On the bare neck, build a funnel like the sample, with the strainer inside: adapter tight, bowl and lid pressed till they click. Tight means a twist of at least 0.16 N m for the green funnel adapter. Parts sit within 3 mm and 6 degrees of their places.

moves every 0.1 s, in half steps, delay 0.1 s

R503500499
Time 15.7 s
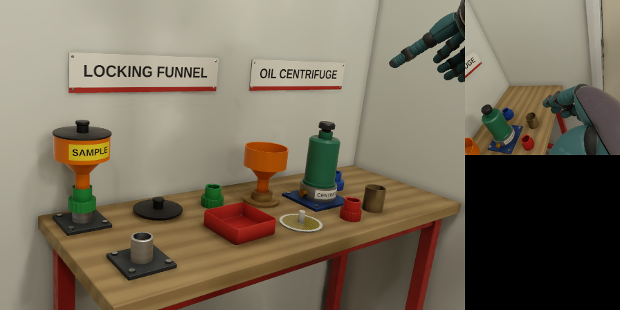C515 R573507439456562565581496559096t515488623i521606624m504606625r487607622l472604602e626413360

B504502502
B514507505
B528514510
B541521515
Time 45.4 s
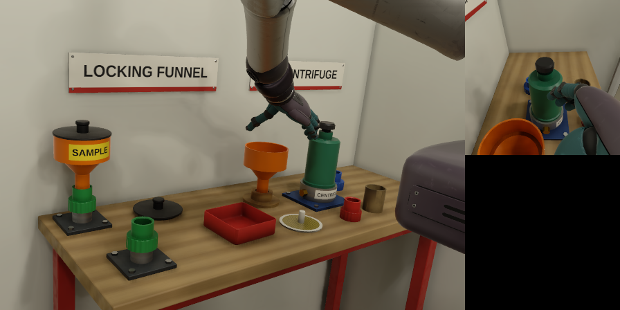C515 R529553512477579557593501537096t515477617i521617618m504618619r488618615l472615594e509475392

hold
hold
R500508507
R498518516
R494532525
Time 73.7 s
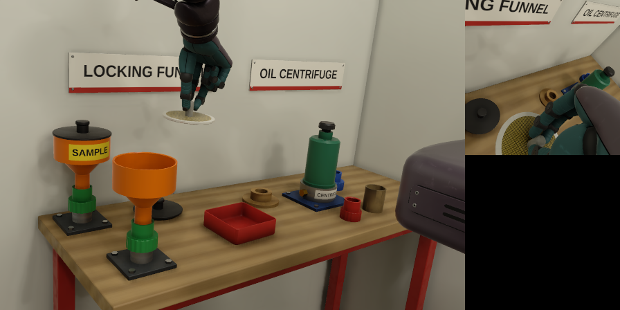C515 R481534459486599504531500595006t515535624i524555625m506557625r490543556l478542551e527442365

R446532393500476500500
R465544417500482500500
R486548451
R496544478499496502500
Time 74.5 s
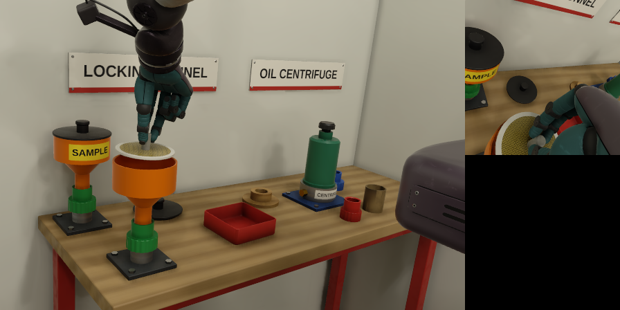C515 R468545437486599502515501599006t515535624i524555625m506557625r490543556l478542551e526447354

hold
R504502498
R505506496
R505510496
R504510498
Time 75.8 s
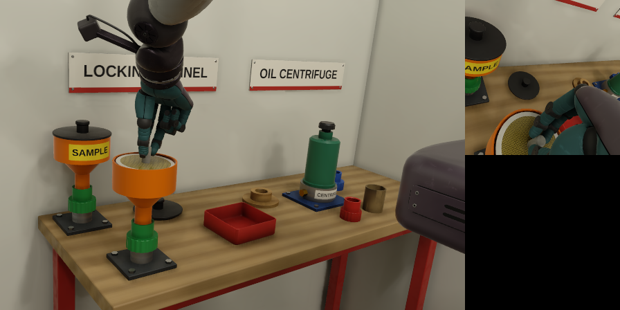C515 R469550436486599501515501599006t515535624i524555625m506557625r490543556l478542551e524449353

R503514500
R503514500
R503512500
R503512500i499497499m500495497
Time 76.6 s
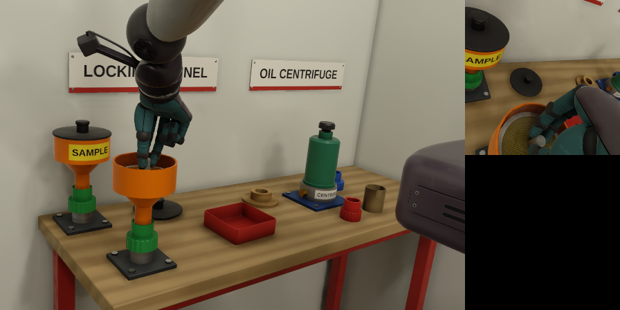C515 R468555436486599501515501599006t515535624i523555625m506557625r490543556l478542551e522452353

R503512500
R503512500
R503512500
R500512500
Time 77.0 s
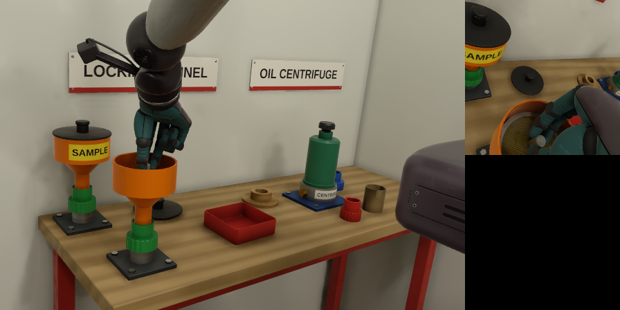C515 R468558436486599501515501599006t515535624i523555625m506557625r490543556l478542551e521454353

R500512500
R501512498
R503498500t501510497m499494498
hold
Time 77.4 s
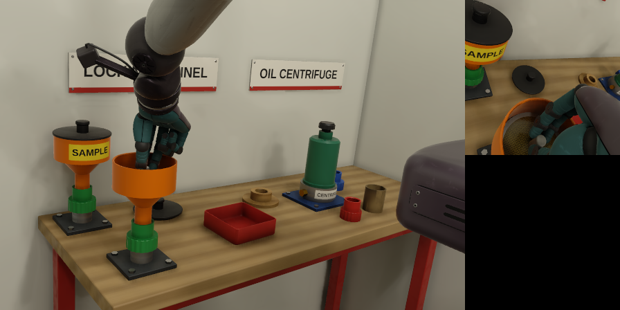C515 R468559436485599502515501599006t515535624i523554625m506557624r490543556l478542551e520455354

R503496500
Ri500496499
hold
hold
Rt500507498i499498499m500496498
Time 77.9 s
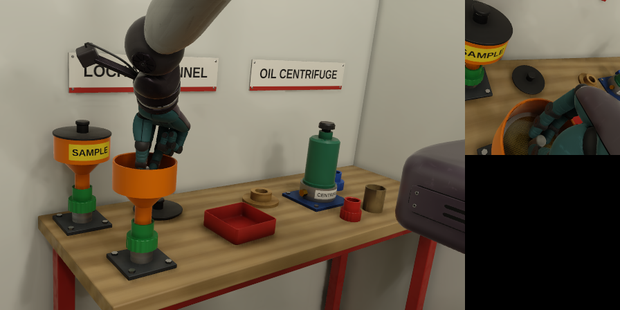C515 R468559436486599501515501599005t515535624i524554625m505556625r490543556l478542551e520455354

R503496500500498500500t500502500i499500500m500499500
R503486500t500498500i500502500m500502500
R503472500t500496500i500504500m500504500
R503454500t500494500i500509500m500507500r500499501l500500501
R503442500t500495500i500509500m500506500r500498503l500498504
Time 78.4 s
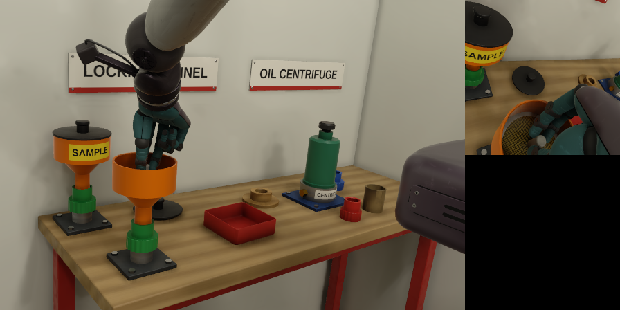C515 R468557436486599501514501599010t515533625i524556625m505559625r490543556l478542551e521454354

R503440500500502500500t500498499i500506500r500497504l500499503
R503448500i500502500m501501500r500499506l501499504
R503468500t500501500
R504484501r500499503l501498504
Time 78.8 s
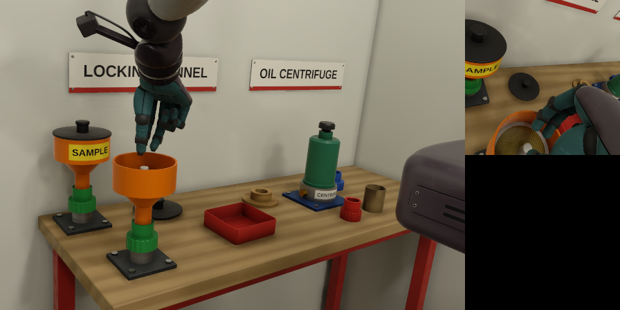C515 R468548436486599501515501599021t515529624i524565625m506564625r490540561l478541554e525448353

Rr500500502
Rr500500502l501499503
R503498500r500500502
Rl500500501
Rt500496501i500506502m500497498
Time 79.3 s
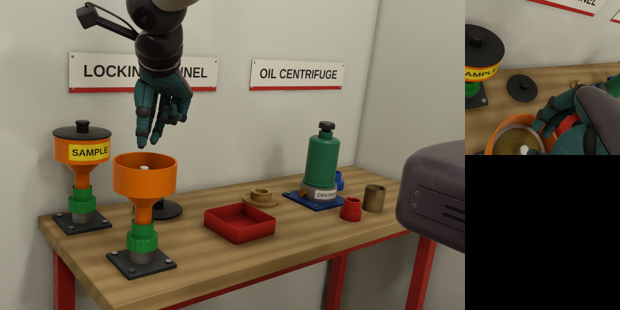C515 R468546436486599501515501599020t515529624i524565625m506564625r490540565l479539559e526447353

Rt500483502i498519503m499485486
Rt500469501i497532501m499478467
Rt500465498i494532497m499483460
Rt500475496i494521495m501495469
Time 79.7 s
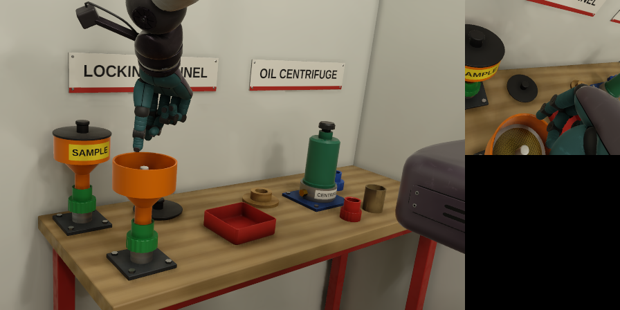C515 R468546436486599501515501599038t515513627i522584628m505548608r490540566l478539559e526447353

Rt500487497i495510497m501500485
Rm501500495
Rm500501496
R504496501t500508501i499495501
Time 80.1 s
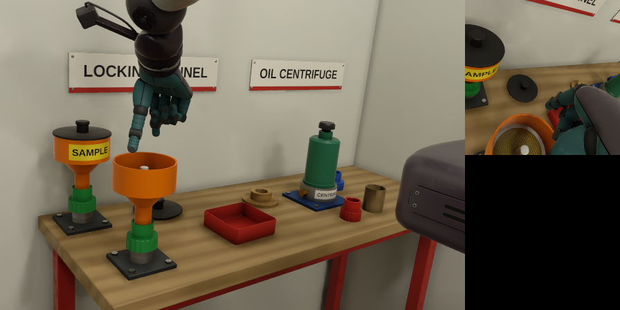C515 R468546436486599501515501599070t515488623i516605624m506542577r490540566l478539559e526447353

R506486509497498505500t500511501i499483501
R510476524491496509500t500515501i500484501
R517478556484492516500t500512500i500487500
R523488585479490519500t500512500i500487500
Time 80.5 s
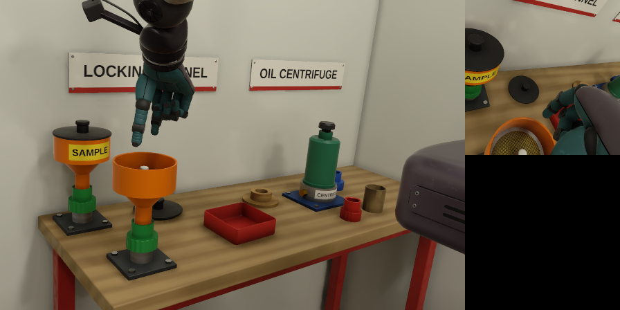C515 R469544438483599498513504599050t515502625i515589625m506544575r490540566l478539559e527445356

R530504607477488523500t500513500i500488500
R531514612478488524500t500504500i500497500
R534522612481490523500t500501500i500498500
R534530612487490525500t500502500i500498500
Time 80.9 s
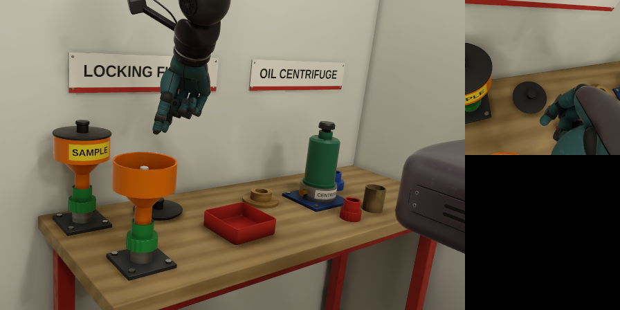C515 R473545456471594483505519598033t515513625i515579625m506544574r490540566l478539559e531436380

R537536614490490525500
R538548617499490526500t500504500
R538558617506488526500t500503500i500496500
R534576612512488528500i499500500
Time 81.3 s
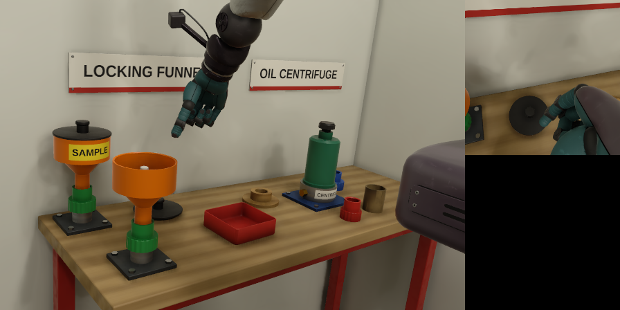C515 R478552476459588477495523597029t515516625i515576625m506544574r490540566l478539559e541436409

R527594604520486531500i500501500
R517604590526486533500
R505604562527488531500
R495592535523490526500
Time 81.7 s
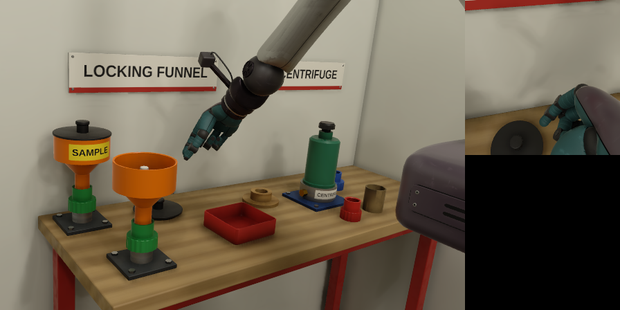C515 R481568494446583483484510598028t515517625i515577625m506544574r490540566l478539559e558451441

R489574512515494518500
R487554501
R492528497
hold
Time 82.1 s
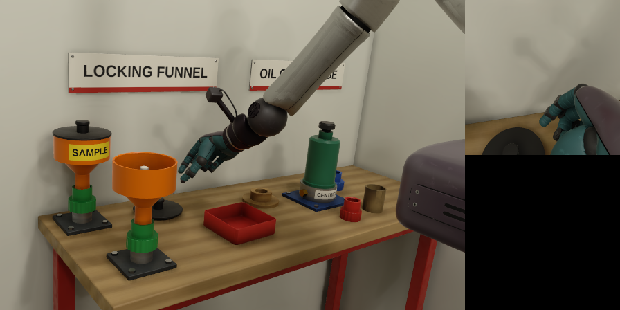C515 R479579497439578488480500598028t515517625i515577625m506544574r490540566l478539559e567469456

hold
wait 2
R501500498
R500500497
R500500497
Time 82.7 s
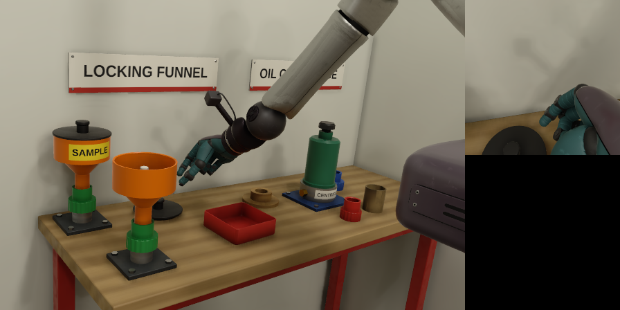C515 R479580497439578488480500598028t515517625i515577625m506544574r490540566l478539559e566471456

hold
hold
R495508497
R488518496
R479530495
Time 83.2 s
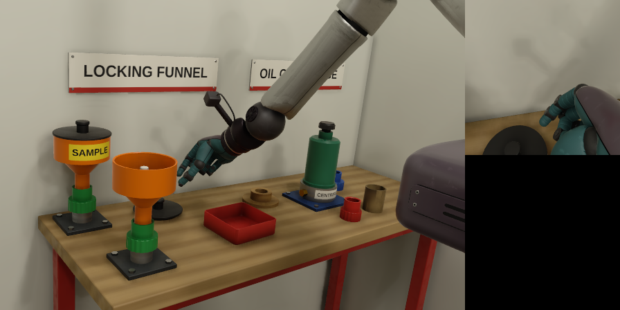C515 R478581497439578488480500598028t515517625i515577625m506544574r490540566l478539559e566471456

R472538495
R466542493
R465546490t500505500i500495500
R467542491
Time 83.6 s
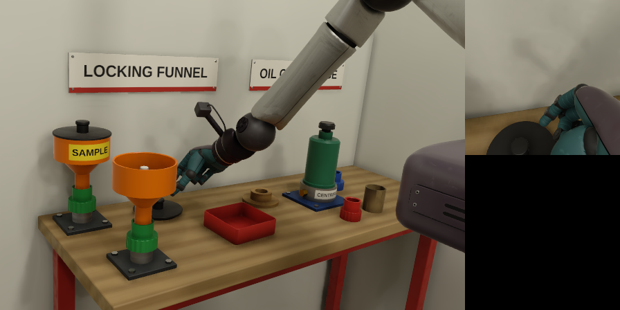C515 R474586496439578488480500598028t515517625i515577625m506544574r490540566l478539559e561477456

R473536493t500505500
R479526495t500505500i500495500
R488518496
Rt500505500i500495500
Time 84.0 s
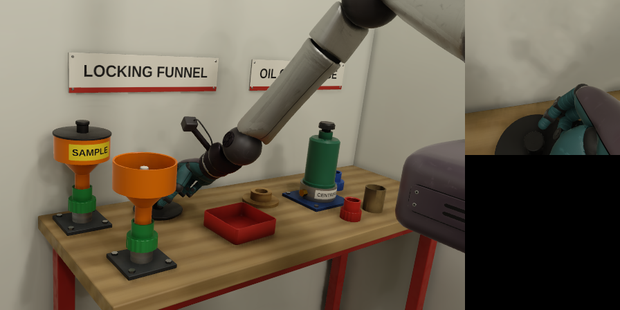C515 R468594495439578488480500598020t515523625i515571625m506544574r490540566l478539559e555484456

R498502499t500505500i500495500
Rt500505500i500495500
Rt500505500i500495500
Rt500505500i500495500
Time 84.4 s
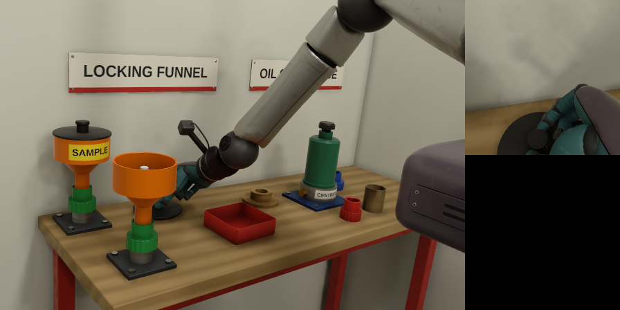C515 R467595495439578488480500598011t515528625i516565626m506544574r490540566l478539559e554485456

Rt500505498i500494498
Rt501516494i502484494m500500497r500501498l501501498
Rt502526489i504475489r500500497
Rt503529488i505473488m500500497r500500497l501500497
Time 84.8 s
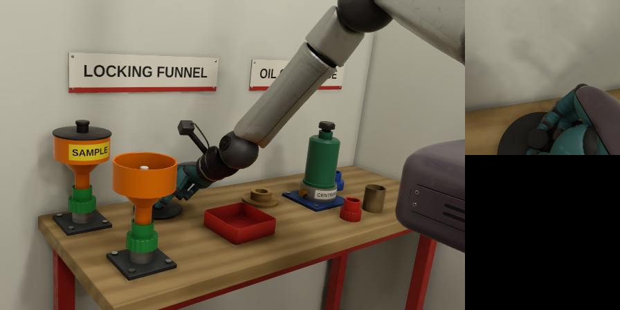C515 R467595495439578488480500598008t515531624i515563625m506544574r490540565l479539559e554485456

Rt503525490i505476490m500500497r500500497l501500497
Rt502516495i503483494m500500497r500500497
Rt502512496i499486495m500500497r500500497l500500498
Rt502515495i495482493m500500497r500500497l500500498
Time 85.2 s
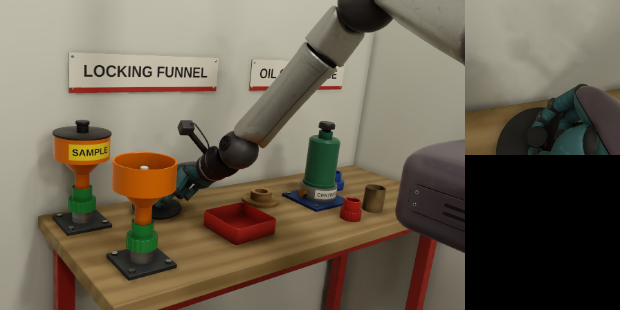C515 R467595495439578488480500598005t515533623i523562625m506544570r490540561l479539555e554485456

R503498500t503513496i499486495m500500497l500500498
Rm500500497r500501497l500501498
Rm500500497l500501498
Rm500500497
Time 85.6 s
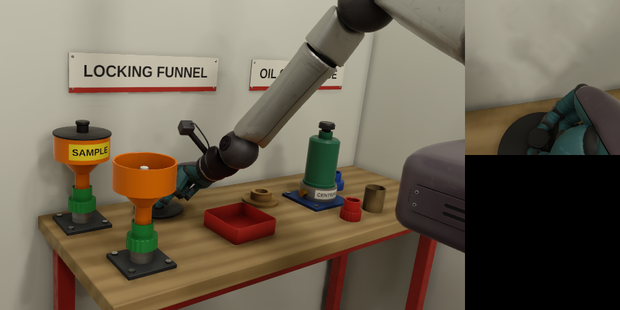C515 R467595495439578488480500598007t516531624i515562625m506544566r490540558l479540553e554485456

hold
R501490498m500501499r500501499l500501499
R501474498
R502448497
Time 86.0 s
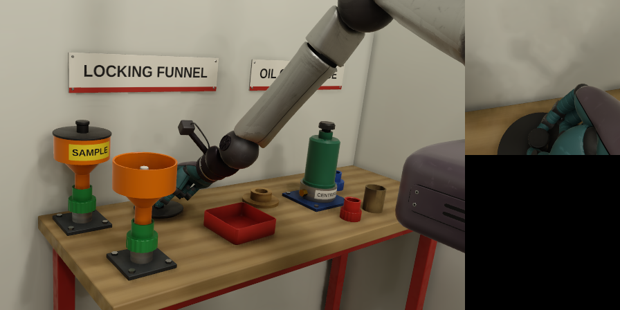C515 R467595495439578488480500598007t516531624i515562625m506544563r490541557l478541551e554485456

R503424495r499502499
R503400485502502501500
R502378472502504501500
R503366458
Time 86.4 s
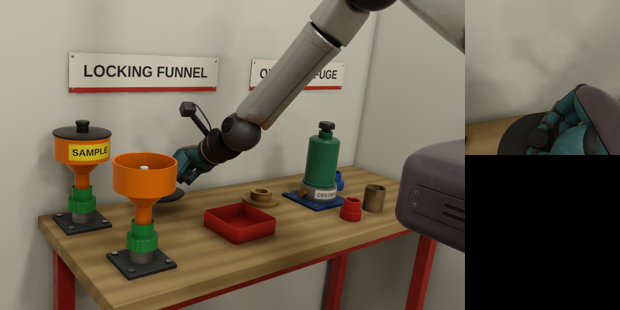C515 R467584494439578488480499598007t516531624i515562625m506545563r490543556l478541551e555475453

R504362442499504502500t501515496i502485495
R505368427499504502500t501519494i503482493
R505374413500504503500t502522492i504479491
R504386400502504501500t503525491i505475490
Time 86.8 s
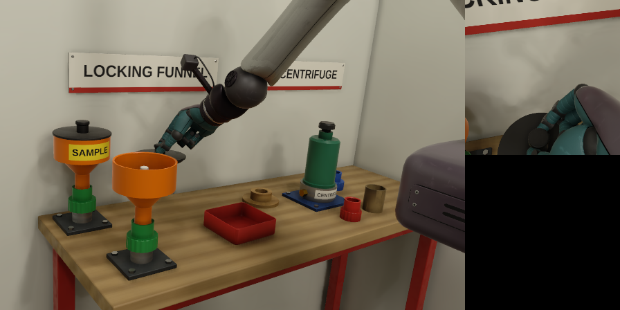C515 R467560485438578490483499599007t516532624i515562625m506545563r490543555l478542551e555452441

R505398389502504501500t503528488i505473488
R504414376t504531486i506470486
R505432364500504500500
R506460363500504500500t503530487
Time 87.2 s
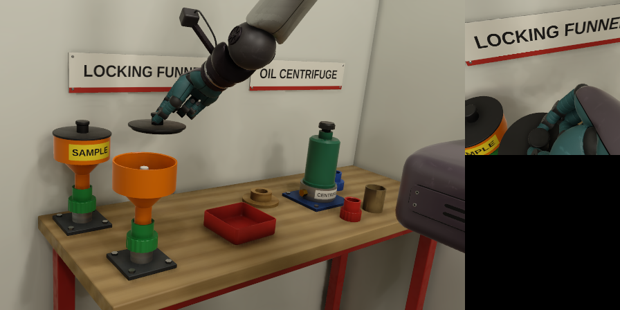C515 R468542467437577493486498599006t516532624i515562625m506545563r490543555l478542551e555434422

R507490365499504502500
R506518387
R505540413502502501500t503527489i505472488
R503550443t502519493i504480492m500500499l500501500
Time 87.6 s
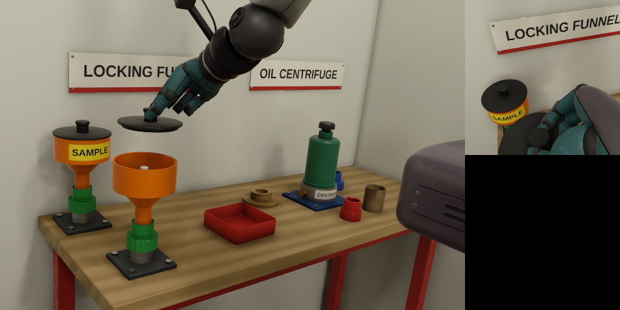C515 R468538446436577494488498599006t516533624i515562625m506545563r490543555l478542551e553427407

R502550470500500500500t501512496i502486495
R502538490
hold
hold
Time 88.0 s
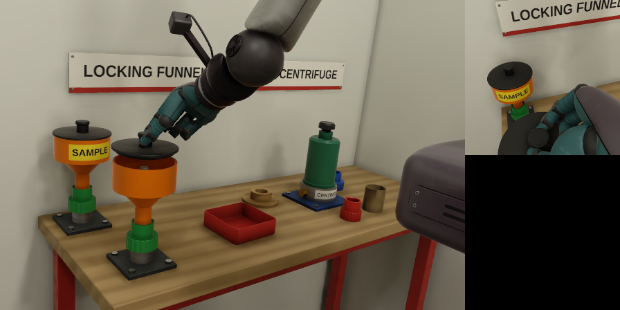C515 R468547436436577495489497599007t515531624i516562625m506545562r490543555l478542551e547432409

hold
hold
R503502500502500501500
R503506500502500504500
R504512498501500506500
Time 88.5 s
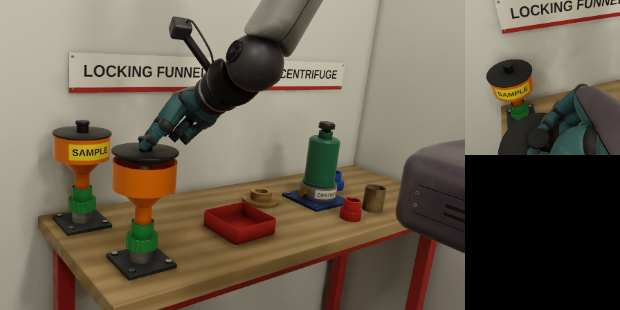C515 R469548436436577494489498599007t515531624i515562625m506545562r490543555l478542551e546432409

R506512499
R504512501
R504512501
R503512500
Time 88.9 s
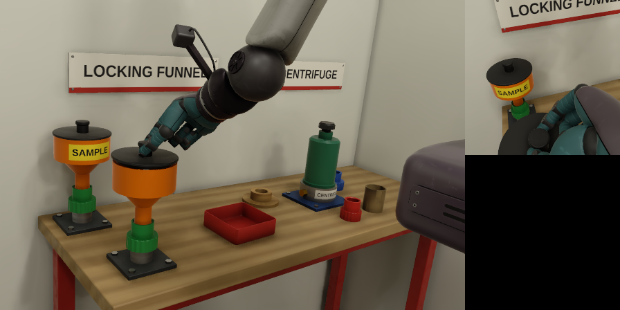C515 R469550436434575495489497599007t515531624i515562625m506545562r490543555l478542551e545434411

R503512500
R503516500t501515495i502485495m500500501l501499500
R503520500t501519494i503482494
R503524500t501522493i504479492
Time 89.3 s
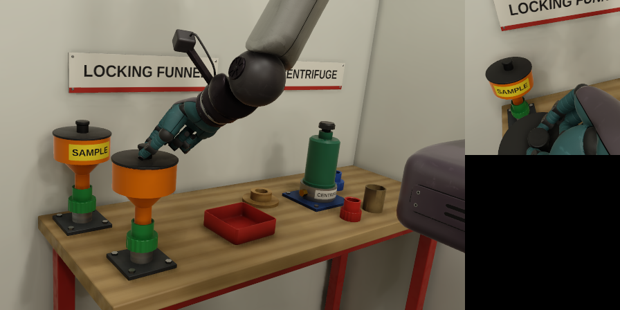C515 R469551436434575495489496599007t517531624i516562625m506545562r490543555l478542551e544436413

R503526500t501525491i504476490
R501528498t501528489i504473488
R498532499t500531487i503470486
R498536499
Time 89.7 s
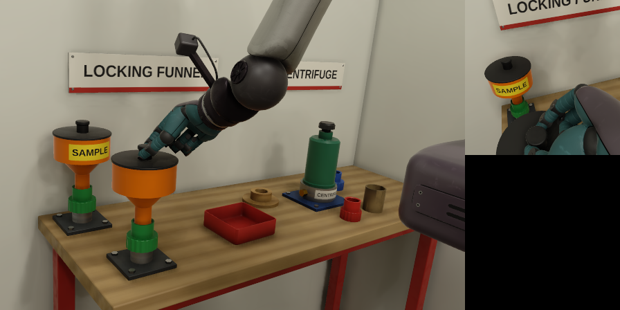C515 R469552436433574495488496599006t520532623i518562625m506545563r490543555l478542551e543437414

R500542497
R499502502498500499500
R498500499498500496500
R497502500
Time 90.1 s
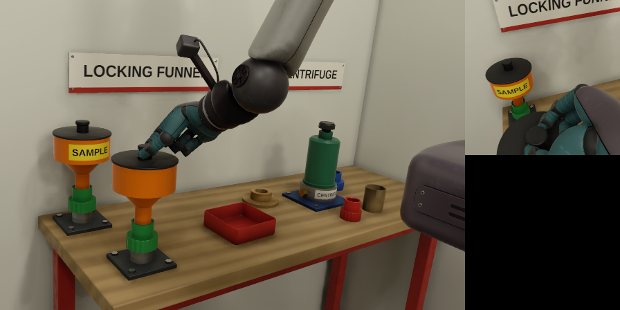C515 R469552436432573496488495599006t520533623i517562625m506545563r490543555l478542551e543437414

hold
hold
hold
R501498498498502496500
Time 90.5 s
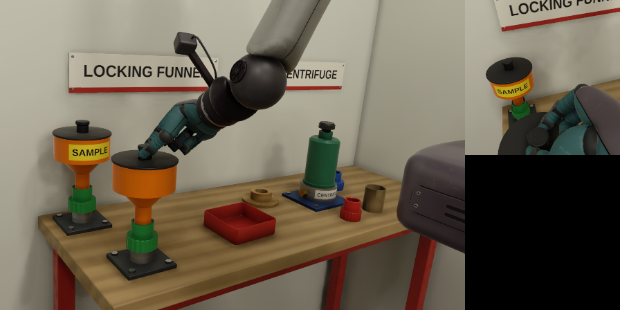C515 R469552436433574495488496599006t518532624i516562625m506545563r490543555l478542551e543436413

R501494498
hold
R503496500t503528488i505473488
Rt503520493i503480493m500500499
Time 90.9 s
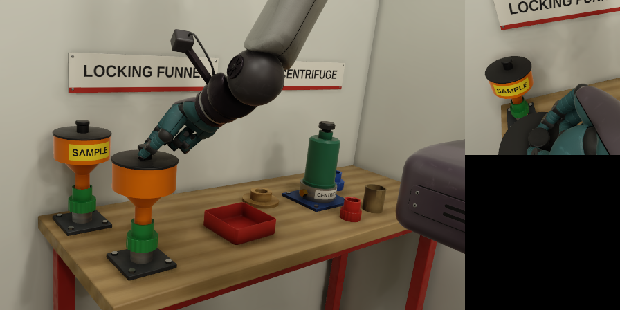C515 R469551436434575495489497599006t516532624i515562625m506545563r490543555l478542551e544435412

Rt502513496i502487496l500501500
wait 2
R503496500t503514496m500500501
hold
Rt503516495i502485495l501499500
Rt504520493i503482493
Rt504523492i504479492
Rt505526490i505476490
Rt505528488i505473488
R503496500t504531486i500469485
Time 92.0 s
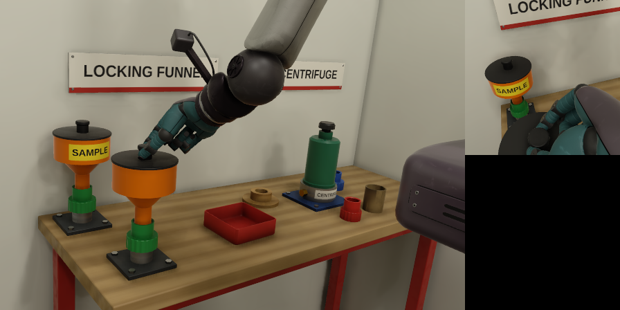C515 R469551436435575495489497599006t517533624i521562625m506545563r490543555l478542550e544435412

Rt506529486i495470484
Rt506523489i502476488
Rt500520491
Ri503480490
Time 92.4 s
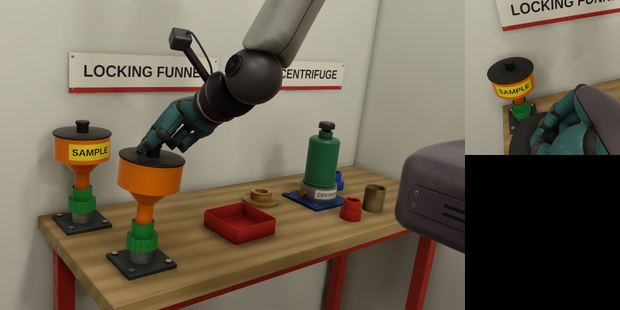C515 R468551436434575495489497599000t519544620i518552622m506545563r490543555l478542550e544435412

Rt500521490
R512504501t501521489i505479489
Rt500517491i503482491
R512502501t500506496i501494497
R512500501500498500500t500497499i500503500
Rt500494500i500506501
Rt500493500i500507501
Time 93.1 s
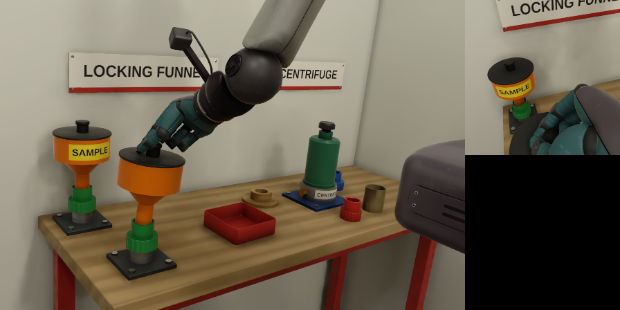C515 R468551436434575495488496599000t519543620i517554623m506545563r490543555l478542550e544435412

R513490502t498480502i499519502m500499504r500498504l500499503
R514478500t496474503i498524502
R522460501t497479503i498517502m500500506r500498507l501498506
R532448500t498491502i499505501m500500506r500500504l501499503
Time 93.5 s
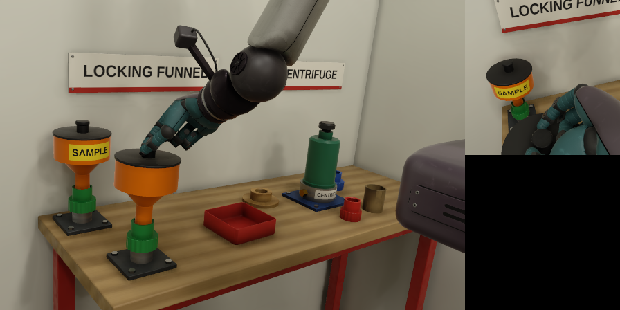C515 R469549436434575495488496599020t517524622i516573625m506544566r490542558l478541553e546434411

R542436503t499499501m500500506r500500504
R551436504498502499500m500500505l500500502
R551444504i500499499r500500502
R545456502t500501500m500500501r500500502
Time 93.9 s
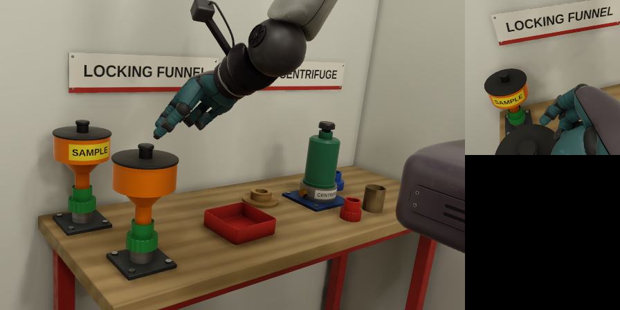C515 R475539437434575495488497599031t515515624i515578626m506544573r490541563l478540556e555426406

R530474502l501500502
R516486502t500501500r500499501
Ri500499500r500499501
hold
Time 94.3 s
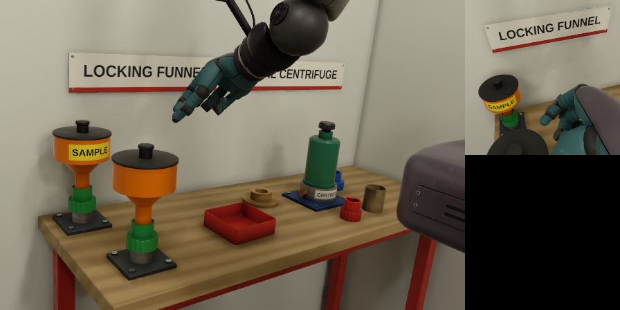C515 R481534437434575495489497599030t515515624i515578625m506544574r490541565l479539559e562421402

hold
R498508499t500503500i500498500
R491520499t501510499i501491499m500500498r500500498l500500499
R482536497t500504500i500496500m500499500r500500499l500499500
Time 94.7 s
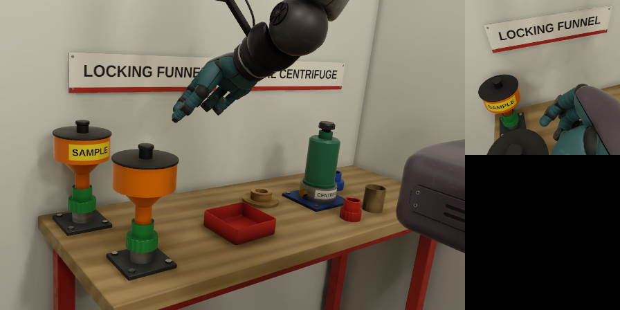C515 R481534437435575495489497599029t515516624i515577625m506544574r490540566l479539559e562422402

R474544499t500498500i500502500m500500501r500500501
R468552497r500500501l500500501
R464552499t499504500i499497500
R465548497t500505500i500496500
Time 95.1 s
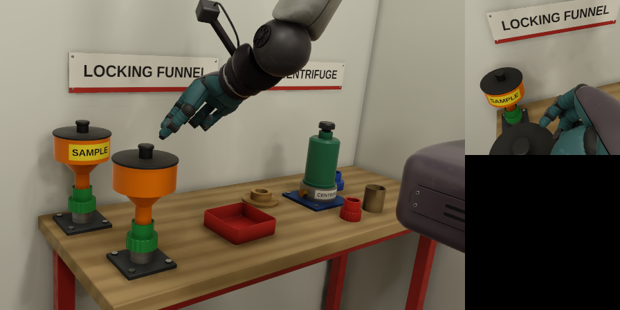C515 R475542437435575495488497599026t515518624i515575625m506544574r490540566l478539560e555427407

R470538498t500505500i500496500
R478528497t500504500i500496500
R487518498t500504500i500496500
R494508498t500504500i500496500
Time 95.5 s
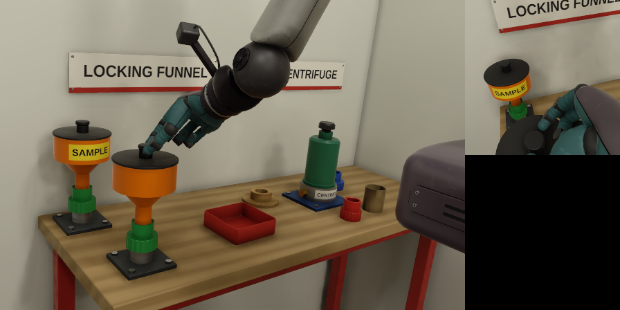C515 R470549437435575495489497599017t515525624i515570625m506544574r490540566l478539560e546433411

Rt500504500i500496500
R503500500t500504500i500496500
Rt500504500i500496500
Rt500499500i500496500
